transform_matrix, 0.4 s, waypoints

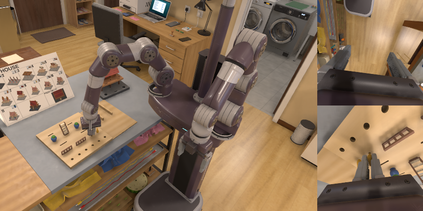R 368 -368 47, -10 -19 -98, 90 -43 0, 12. L 303 204 298, 0 0 -100, 0 100 0, 94. Base. Camera 867 450 1013, -62 -48 -63, -68 73 11
right matrix: 0.419 0.903 -0.096 0.368 0.882 -0.430 -0.192 -0.368 -0.215 -0.004 -0.977 0.047; gripper: 0.012
left matrix: -1.000 0.001 0.004 0.303 0.001 1.000 -0.005 0.204 -0.004 -0.005 -1.000 0.298; gripper: 0.094
base: 0.000 0.000 0.000

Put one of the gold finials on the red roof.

right matrix: 0.419 0.903 -0.098 0.361 0.882 -0.430 -0.192 -0.373 -0.215 -0.006 -0.977 0.081; gripper: 0.000
left matrix: -1.000 0.001 0.005 0.303 0.001 1.000 -0.004 0.204 -0.005 -0.004 -1.000 0.298
